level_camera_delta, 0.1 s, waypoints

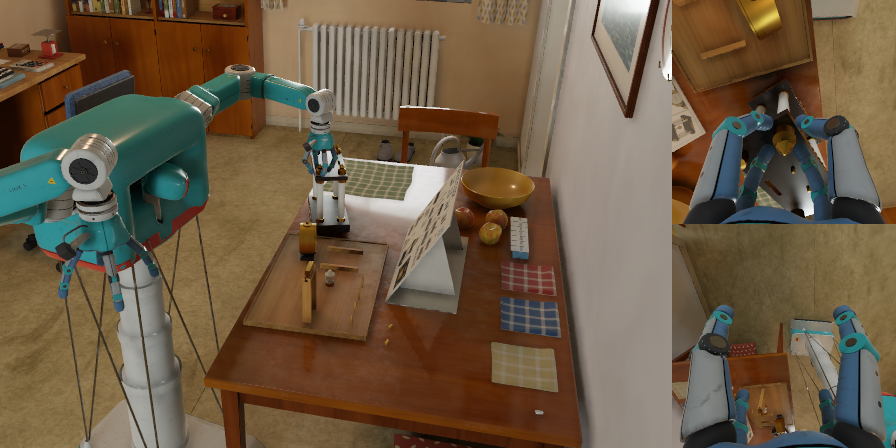R -362 638 959, -1 100 0, -45 -1 89, 126, tips 0 -73 123, 72 0 123, 0 72 123, -72 0 123. L -35 881 1952, -1 100 0, -94 -1 -34, 37, tips 0 26 123, 25 0 123, 0 -25 123, -25 0 123. Base. Camera 1847, 1 48 88, 100 -2 0

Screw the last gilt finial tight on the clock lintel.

R500500500 L500498501501393500499t500500500i499500500m500501499r500500500 B500500500
